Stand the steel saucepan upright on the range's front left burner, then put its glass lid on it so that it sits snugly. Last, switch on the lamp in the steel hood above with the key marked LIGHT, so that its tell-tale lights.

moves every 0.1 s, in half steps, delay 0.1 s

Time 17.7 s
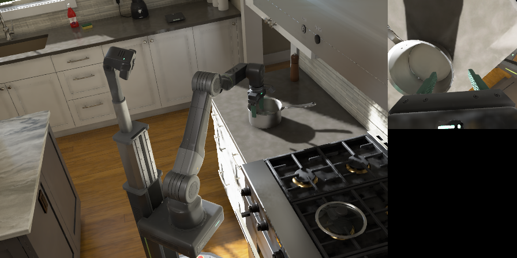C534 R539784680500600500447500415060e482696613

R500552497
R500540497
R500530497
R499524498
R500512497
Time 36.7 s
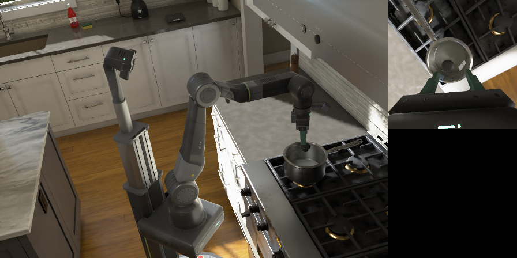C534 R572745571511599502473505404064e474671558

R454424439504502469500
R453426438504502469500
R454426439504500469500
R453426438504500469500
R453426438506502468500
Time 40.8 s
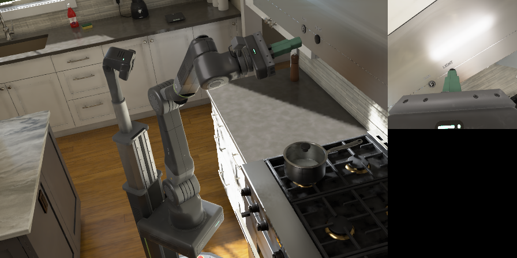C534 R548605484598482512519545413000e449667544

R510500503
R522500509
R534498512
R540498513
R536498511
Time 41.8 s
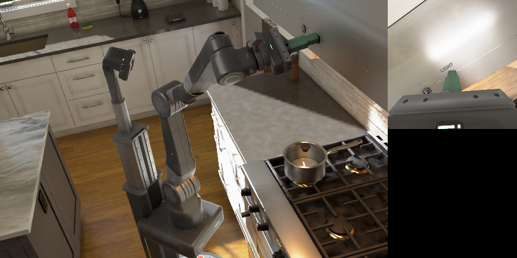C534 R559605486598482512519545413000e453668541

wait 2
R493500500
R472502496500500500540
R442516489499500498540
R417530482499500498540
R408540481500500500540
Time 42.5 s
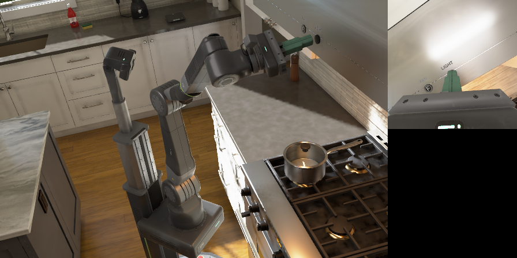C534 R551607485597481512519545413021e447667546

R415542483500500500540
R438534487500500500540
R460522490501500502539
R481512494
hold
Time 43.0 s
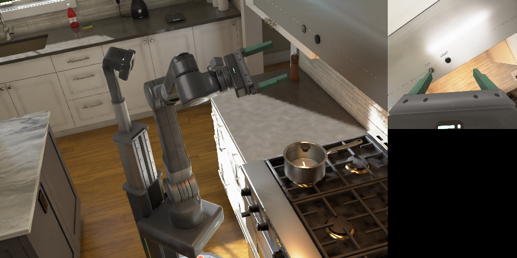C534 R533616481598481512519545413110e443667553

hold
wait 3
R502500499
hold
hold
hold
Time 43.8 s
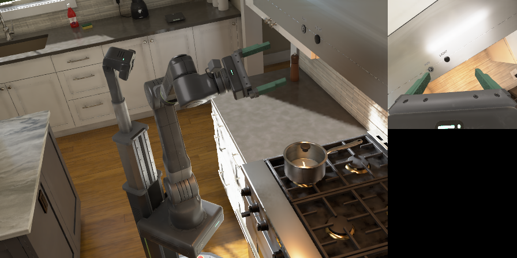C534 R533616481598482512519545413110e443667553

hold
hold
hold
hold
hold
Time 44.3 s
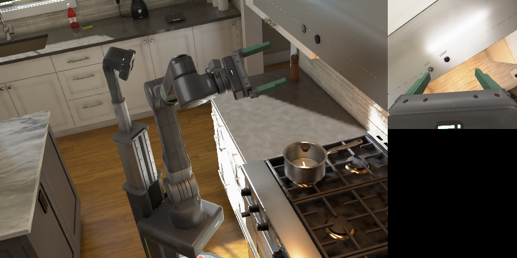C534 R533616481598482512519545413110e443667553

hold
hold
hold
hold
hold
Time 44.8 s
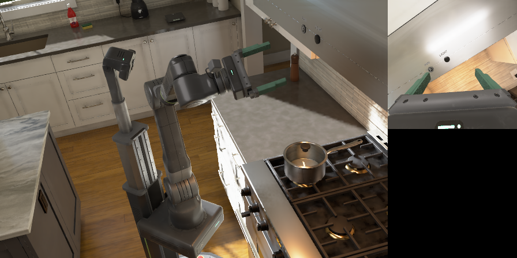C534 R533616481598482512519545413110e443667553

done
